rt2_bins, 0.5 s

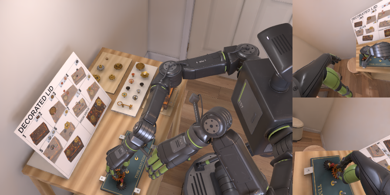R 613 105 43, 6 4 -100, 95 31 7, 5, tips 15 35 124, 24 55 126, 6 55 125, -10 42 56, -22 42 51. L 459 229 325, 0 0 -100, -100 -8 0, 96, tips 15 12 123, 21 -106 124, 4 -106 125, -13 -107 122, -28 -104 102. Base. Camera 594 633 1148, -10 -62 -78, -99 15 1

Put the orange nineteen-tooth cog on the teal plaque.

0 128 128 121 128 128 128 255 128 128 128 128 128 128 128 128 128 128 128 128 128 128 128 128 128 128 128 128 128 0 128 128 128 128 128 128 128 128 128 128 128 128 128 128 128 128 128 128
